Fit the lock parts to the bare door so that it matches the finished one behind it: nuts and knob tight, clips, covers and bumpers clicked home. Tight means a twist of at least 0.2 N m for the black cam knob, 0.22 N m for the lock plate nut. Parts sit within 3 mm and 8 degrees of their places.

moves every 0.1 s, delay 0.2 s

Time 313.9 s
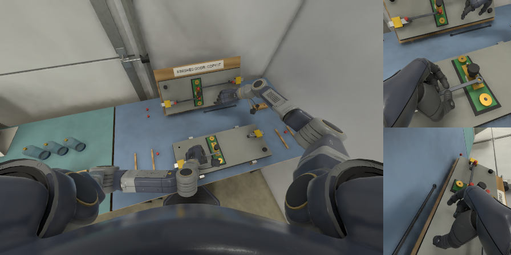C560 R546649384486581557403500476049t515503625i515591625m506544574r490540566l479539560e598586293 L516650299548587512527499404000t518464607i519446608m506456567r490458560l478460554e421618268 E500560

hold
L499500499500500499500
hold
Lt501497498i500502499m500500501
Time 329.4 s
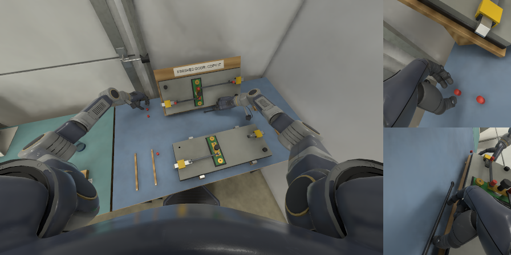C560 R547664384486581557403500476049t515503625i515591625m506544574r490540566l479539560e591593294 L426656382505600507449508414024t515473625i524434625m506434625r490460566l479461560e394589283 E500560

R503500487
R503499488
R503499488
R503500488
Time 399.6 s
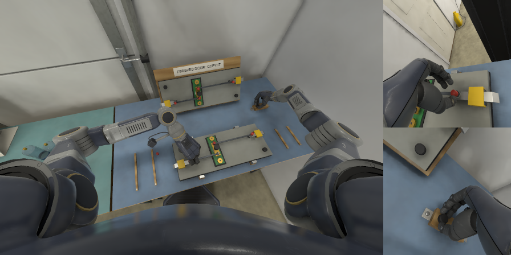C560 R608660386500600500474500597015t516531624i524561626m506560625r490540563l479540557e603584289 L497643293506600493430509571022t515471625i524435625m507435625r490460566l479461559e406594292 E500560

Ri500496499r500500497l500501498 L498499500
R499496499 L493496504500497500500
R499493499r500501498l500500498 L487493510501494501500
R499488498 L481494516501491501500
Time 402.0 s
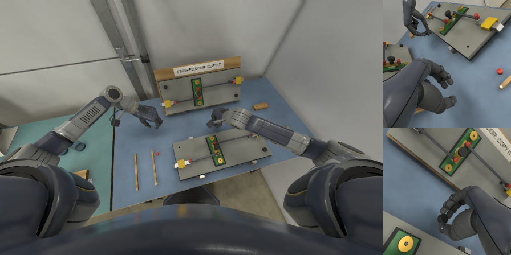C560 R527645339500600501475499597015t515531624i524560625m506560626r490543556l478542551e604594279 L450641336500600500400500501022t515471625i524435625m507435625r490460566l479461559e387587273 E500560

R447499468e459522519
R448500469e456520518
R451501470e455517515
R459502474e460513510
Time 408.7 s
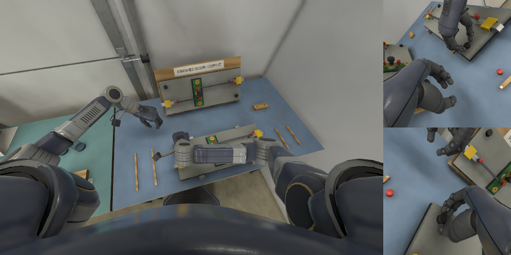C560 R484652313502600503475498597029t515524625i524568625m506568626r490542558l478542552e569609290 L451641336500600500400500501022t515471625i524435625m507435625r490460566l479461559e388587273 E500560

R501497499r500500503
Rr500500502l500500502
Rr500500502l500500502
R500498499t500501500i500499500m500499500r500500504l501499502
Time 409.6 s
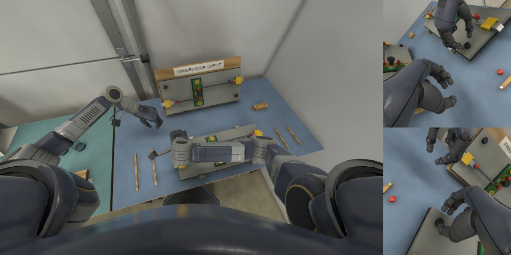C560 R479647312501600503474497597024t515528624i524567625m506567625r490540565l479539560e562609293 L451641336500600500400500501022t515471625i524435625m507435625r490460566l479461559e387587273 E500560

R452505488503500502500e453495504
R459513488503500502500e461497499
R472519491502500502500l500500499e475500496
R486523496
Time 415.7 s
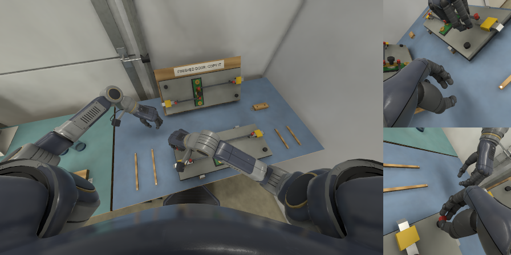C560 R488639305494600503414493551006t515535624i524556625m506555626r490542557l478542552e582618266 L451641336500600500400500501022t515471625i524435625m507435625r490460566l479461559e388587273 E500560

R553501498499467500500
R553500499499467500500e544459503
R552500499499467501500e530468499
R551500499499467501500e520475499
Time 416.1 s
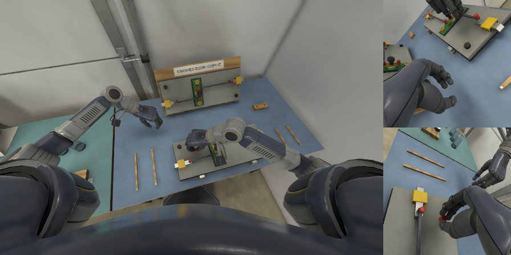C560 R509639303493600500400493505006t515535624i524556625m506555626r490542557l478542552e605600268 L451641336500600500400500501022t515471625i524435625m507435625r490460566l479461559e387587273 E500560

R545501500499470501500e513482502
R537502500499475501500e507488504
R528506500500481501500e504493505
R520510500500487500500
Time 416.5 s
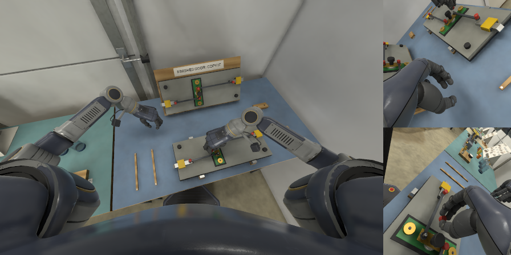C560 R528640303491600496408490462006t515535624i524556625m506555626r490542557l478542552e612592267 L451641336500600500400500501022t515471625i524435625m507435625r490460566l479461559e387587273 E500560

R512508499499493499500
hold
hold
Rt501508497m500495497r500501499l500500499
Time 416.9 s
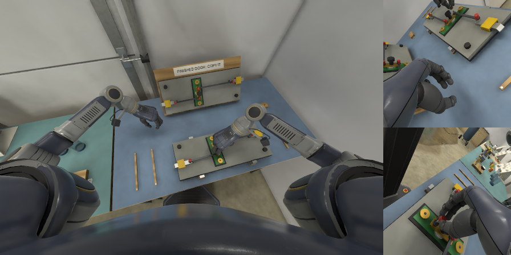C560 R533643302491599494413490451006t515535624i524556625m506555626r490543557l478542552e612591267 L451641336500600500400500501022t515471625i524435625m507435625r490460566l479461559e387587273 E500560

hold
hold
R500500500
hold
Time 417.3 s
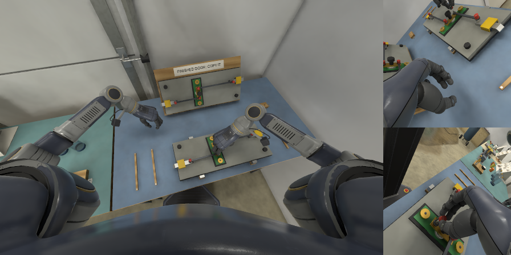C560 R533643303492599494413490451006t516535624i524556625m506555625r490543556l478542551e612591268 L451641336500600500400500501022t515471625i524435625m507435625r490460566l479461559e387587273 E500560

hold
R500502499501499500500
R500505499
R500505499501500500500
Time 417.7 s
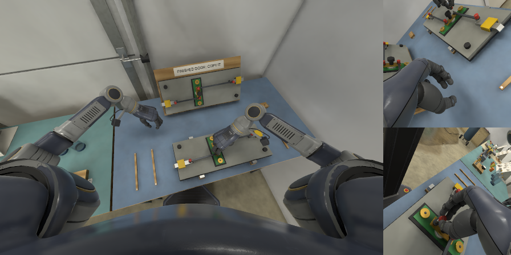C560 R533643303492600495414490451006t516535624i524556625m506555625r490543556l478542551e612591268 L451641336500600500400500501022t515471625i524435625m507435625r490460566l479461559e387587273 E500560

R500503499
R500504498
R500505498
hold
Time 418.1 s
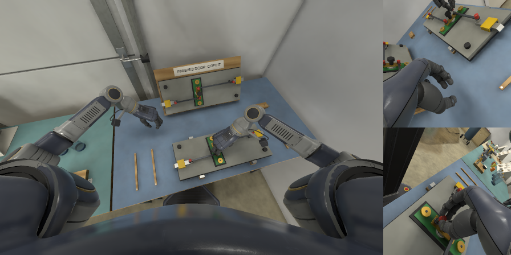C560 R533645303492600496414491451006t516535624i524556625m506555625r490543556l478542551e612592267 L451641336500600500400500501022t515471625i524435625m507435625r490460566l479461559e387587273 E500560

hold
hold
R501503499
R501505499
R500504499
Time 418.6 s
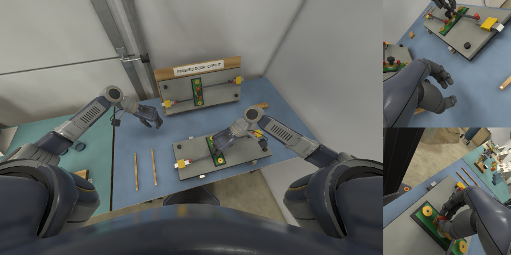C560 R533646303492600496414491451006t516535624i524556625m506555625r490543556l478542551e611592267 L451641336500600500400500501022t515471625i524435625m507435625r490460566l479461559e387587273 E500560

hold
Rt500509498m500497499
hold
Rt500507498i499497499
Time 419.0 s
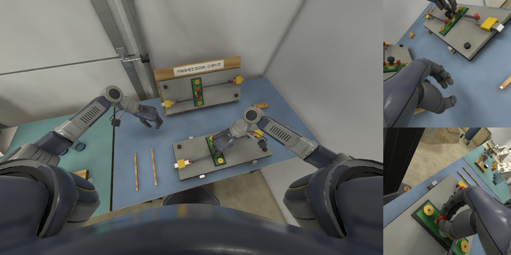C560 R533648303492600495414491451006t516535624i524556625m506555625r490543556l478542551e611593267 L451641336500600500400500501022t515471625i524435625m507435625r490460566l479461559e387587273 E500560

Rt500502499i500499499m500499499
Rt500499500i500501500m500500499
Rt500498500i500502500m500502500
Rt500497500i500503500m500503500
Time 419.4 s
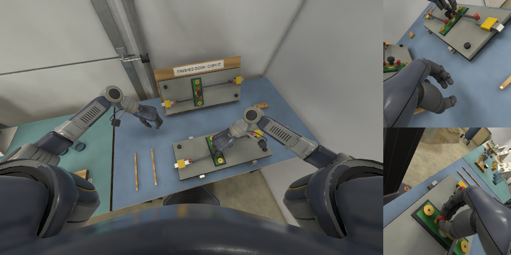C560 R533648303492600496414491451007t516534624i524557625m506555625r490543556l478542551e611593267 L451641336500600500400500501022t515471625i524435625m507435625r490460566l479461559e387587273 E500560

Rt500496500i500504500m500504500
Rt500494500i500507500m500509500r500498503l501498504
Rt500497500r500499503l500499503
R500499499r500498507l501498506
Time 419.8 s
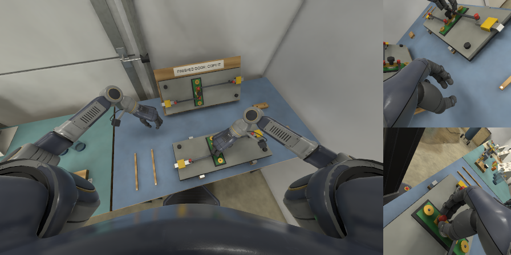C560 R533648303492600496414491451014t516531624i524561625m506559625r490543556l478542551e611593267 L451641336500600500400500501022t515471625i524435625m507435625r490460566l479461559e387587273 E500560

Rt499500500r500500504
Rr500499503l500500503
Rr500500502l500500502
R500498499r500500502l500500502
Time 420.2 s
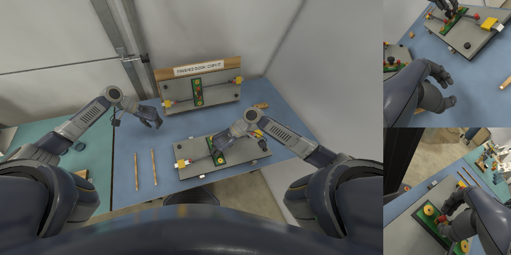C560 R533647303492600495414491451023t515528624i524566625m506566625r490541562l479540557e611593267 L451641336500600500400500501022t515471625i524435625m507435625r490460566l479461559e387587273 E500560

R500493499r500500502
R500489499r500500502
R497490497
R493493494r500499501
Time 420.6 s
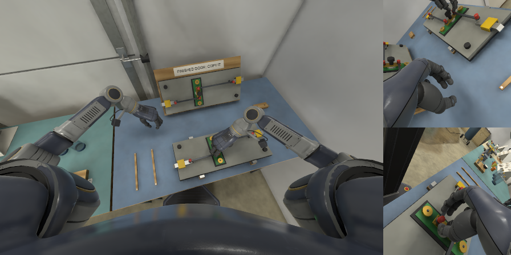C560 R533645303492600496414491451023t515528624i524566625m506566625r490541565l478540559e612592267 L451641336500600500400500501022t515471625i524435625m507435625r490460566l479461559e387587273 E500560

R491496493r500499501
R491499493
R495502496
R499505498e499500501
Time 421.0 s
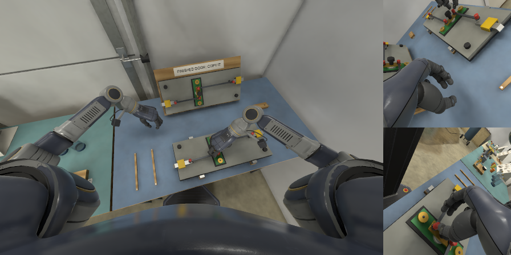C560 R530643301492600496414491451023t515528624i524566625m506566625r490540566l478540559e611592268 L451641336500600500400500501022t515471625i524435625m507435625r490460566l479461559e387587273 E500560

R500508499e499500500
R500509499e498502499
R500511499e498504499
R500513499t499499500
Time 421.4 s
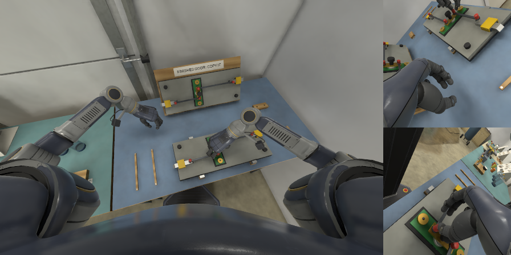C560 R529645301492600496413491451022t515529624i524566625m506566625r490540566l478540559e611593268 L451641336500600500400500501022t515471625i524435625m507435625r490460566l479461559e387587273 E500560

R500513499t499498501
R500512499
R499506499t499496502
R499500499
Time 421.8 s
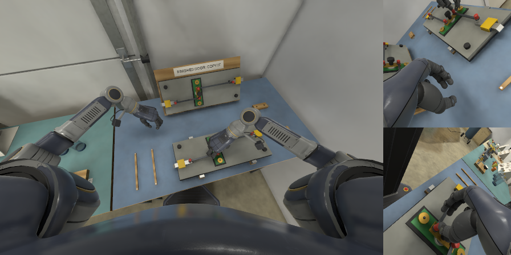C560 R529646301493600496413492451020t516530623i524566625m506566625r490540566l478540559e611593269 L451641337500600500400500501022t515471625i524435625m507435625r490460566l479461559e387587274 E500560

R501496499t499495502
R504494501
R509495503t500499500
R513500505t500502499
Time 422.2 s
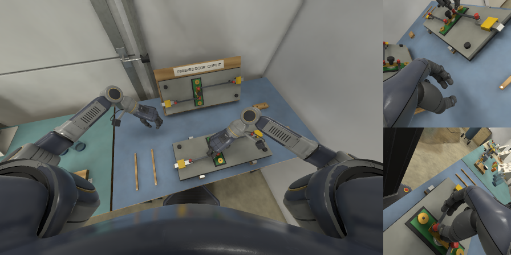C560 R530644301492600496414491450025t515526625i524566625m506566625r490540566l478540559e611592268 L451641336500600500400500501022t515471625i524435625m507435625r490460566l479461559e387587273 E500560

R510507504
R505512502
R501511500
R500507499
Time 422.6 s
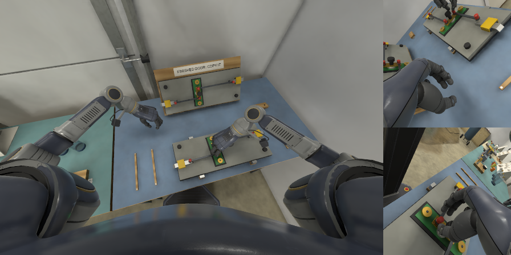C560 R534646303492600495414491451023t515528624i524566625m506566625r490540566l478540559e611593267 L451641336500600500400500501022t515471625i524435625m507435625r490460566l479461559e387587273 E500560

hold
hold
hold
hold
Rt500503500i500497500m500496500
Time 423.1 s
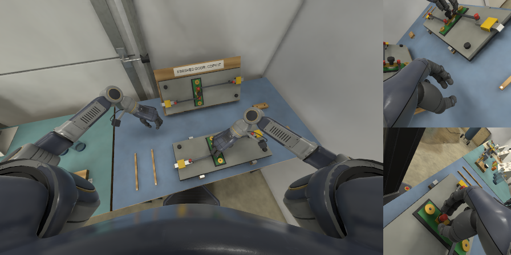C560 R534648303492600495414491451023t515528624i524566625m506566625r490540566l478540559e611593266 L451641336500600500400500501022t515471625i524435625m507435625r490460566l479461559e387587273 E500560

Rt500504500i500496500
Rt500504500m500495500
Rt500504500i500496500m500495500
Rt500504500i500496500m500495500
Ri500496500m500498500
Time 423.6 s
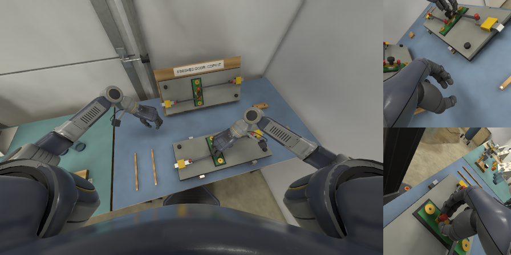C560 R534648303492600496414491451014t515532624i524562625m506561625r490540566l478540559e611593266 L451641336500600500400500501022t515471625i524435625m507435625r490460566l479461559e387587273 E500560

Rt500504500i500495500m500501500
Rt500504500i499500500
Rt500504500
Rt500500499i499498499m500498499
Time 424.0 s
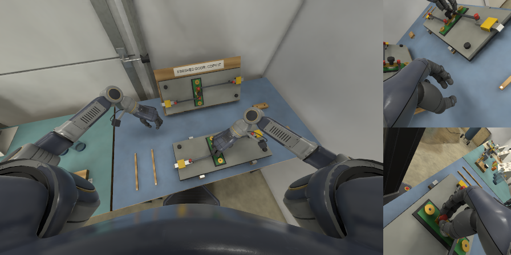C560 R534648303492600495414491451009t515536624i524559626m506561626r490540566l478540559e611593266 L451641336500600500400500501022t515471625i524435625m507435625r490460566l479461559e387587273 E500560

Rt501504498i499494498m500496498r500500499
Rt501507497i499492498m500494498r500500497l501500497
hold
Rr500500497
Rr500500497l501500498
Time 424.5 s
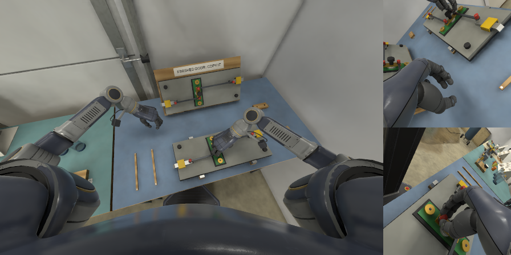C560 R534648303492600495414491451006t515537623i524558625m507559625r490540564l479540558e611593266 L451641336500600500400500501022t515471625i524435625m507435625r490460566l479461559e387587273 E500560

Rr500500497l500500498
Rr500500497l500500498
hold
R500499499t500507498r500501497l500501498
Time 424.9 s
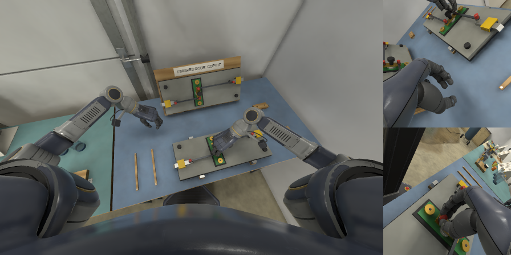C560 R534648303492600495414491451006t515537623i524558625m507559625r490540560l479540554e611593266 L451641336500600500400500501022t515471625i524435625m507435625r490460566l479461559e387587273 E500560

R500498499
R501497499
R501497499r500501498l500501498
Rt501509497i499494498m499496498
Rt501510497i499493498m499495498
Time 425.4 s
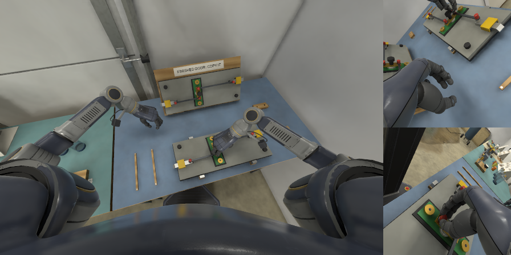C560 R534648303492600496414491451006t515537624i524558625m507559625r490541558l479541552e611593266 L451641336500600500400500501022t515471625i524435625m507435625r490460566l479461559e387587273 E500560

Rt501511497r499501499
R500498499
Rt501508497i499494498m500496498
R500500499t500502499i499498499m500499499r501500500
R500501499t500499500i500501500m500501500
R500501499t500498500i500503500m500502500
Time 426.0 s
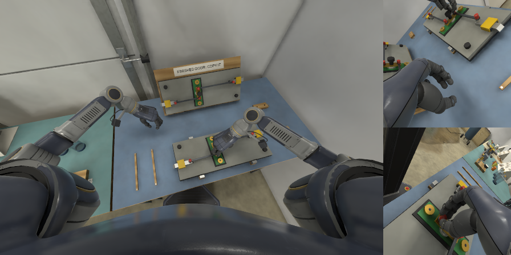C560 R534648303492600496414491451005t515538624i525558626m506559625r490542556l478541551e611593266 L451641336500600500400500501022t515471625i524435625m507435625r490460566l479461559e387587273 E500560

Rt500497500i500503500m500504500
R500498499t500496500i500504500m500505500e502496504
R500494499t500494500i500506500r499500503l500499504e502495504
R500489499r499499503l500499503
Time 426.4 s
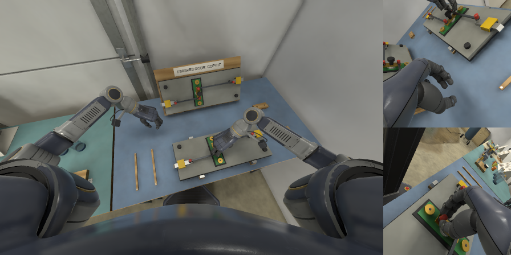C560 R534648303492600496414491451011t515535624i524561626m506562625r491542556l478541551e611593267 L451641336500600500400500501022t515471625i524435625m507435625r490460566l479461559e387587273 E500560

R500486499i499503500r499498507l500498506
R500490499t500498501r500499505l500499503
Rl500500503
Rr500501503l501500502
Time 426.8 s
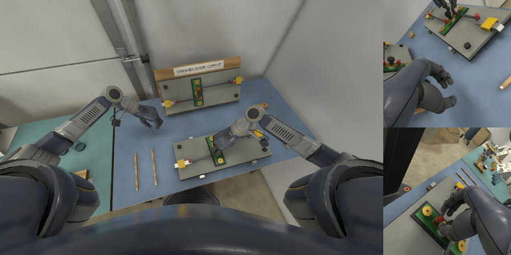C560 R534644303492600496414491451021t515530624i524566626m506565625r490540561l478540555e612591267 L451641336500600500400500501022t515471625i524435625m507435625r490460566l479461559e387587273 E500560

Ri500499500r500500502
R501499499t501497500i500502500m500503500r500500502
R501490499t501488500i500511500m500512500l500500501
R500481499t500486500i500514500m500514500r500500501l500500501
R500475499500501500500
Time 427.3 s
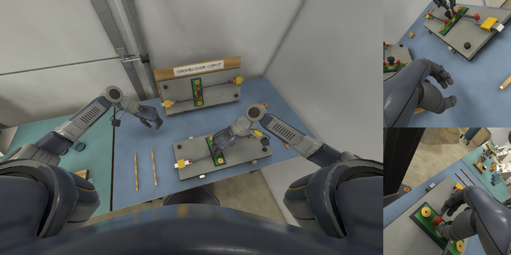C560 R534643303492600495414491451024t515527625i523566626m506566625r490540565l479539558e613590267 L451641336500600500400500501022t515471625i524435625m507435625r490460566l479461559e387587273 E500560

R503471501500503499500e507487504
R512466507500511498500e511483496
R522465514500520497500e514483486
R531474520500528497500e514487475
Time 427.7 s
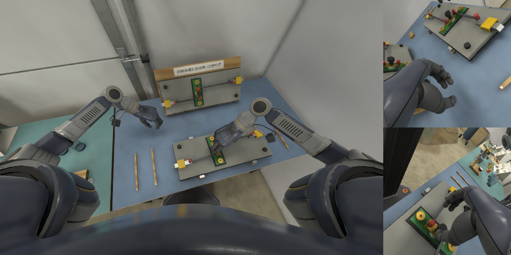C560 R535631304493600496411492454050t515515625i523579626m506579625r490541566l479539559e616585267 L451641336500600500400500501022t515471625i524435625m507435625r490460566l479461559e387587273 E500560

R535485523500533496500e512491471
R532493521500531496500e508494474
R526497517501525497500e505496479
R522499514501521498500e503497483
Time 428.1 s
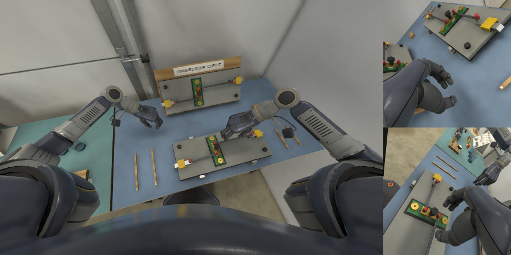C560 R549621313497600498400497496050t515514625i523580626m506579625r490541566l479539559e621580256 L451641336500600500400500501022t515471625i524435625m507435625r490460566l479461559e387587273 E500560

R518500512501517498500
R510500506501510498500
R503500501
hold
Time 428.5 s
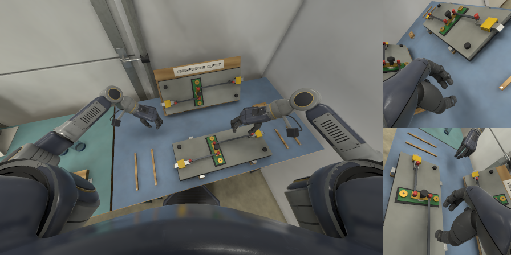C560 R558621319500600500403500526050t515514625i523580626m506579625r490541566l479539559e622580250 L451641336500600500400500501022t515471625i524435625m507435625r490460566l479461559e387587273 E500560

hold
hold
hold
R499499498
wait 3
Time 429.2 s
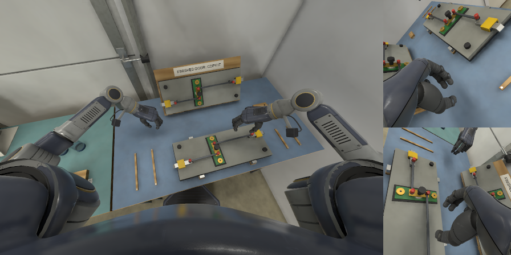C560 R558621319500600500404500526050t515514625i523580626m506579625r490541566l479539559e622580250 L451641336500600500400500501022t515471625i524435625m507435625r490460566l479461559e387587273 E500560

hold
hold
hold
hold
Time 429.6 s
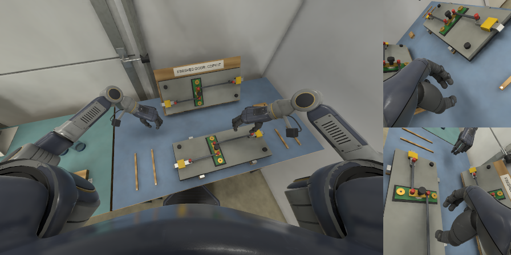C560 R558621319500600500404500526050t515514625i523580626m506579625r490541566l479539559e622580250 L451641336500600500400500501022t515471625i524435625m507435625r490460566l479461559e387587273 E500560

hold
hold
hold
